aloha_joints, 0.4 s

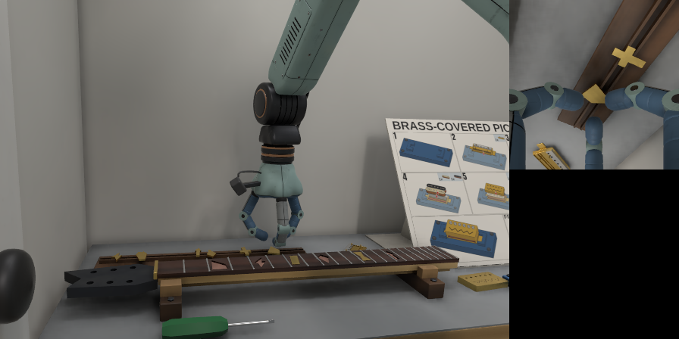R joints 29 34 98 5 42 13, 439 -258 914, -1 0 -100, 70 -72 0, 24, tips 0 -20 132, 18 10 132, -17 10 132. Torso joints 288. Base. Camera 105 328 1157, 54 -83 -16, -83 -55 3
[0.515, 0.590, 1.711, 0.085, 0.739, 0.225, 0.17, 0.000, -0.020, 0.132, 0.018, 0.010, 0.132, -0.017, 0.010, 0.132, 0.288, 0.000, 0.000, 0.000]

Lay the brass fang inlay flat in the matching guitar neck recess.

[0.517, 0.606, 1.716, 0.087, 0.715, 0.219, 0.17, 0.000, -0.020, 0.132, 0.017, 0.010, 0.132, -0.017, 0.010, 0.132, 0.288, 0.000, 0.000, 0.000]
